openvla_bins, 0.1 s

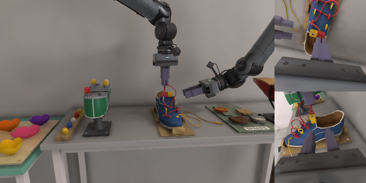R 218 8 803, -95 31 11, 3 -24 97, 30. L 117 -38 777, 2 97 25, -99 6 -14, 1. Base. Camera 311, -2 -97 -24

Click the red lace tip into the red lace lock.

128 128 128 128 128 128 81 128 129 128 128 128 128 0 128 128 128
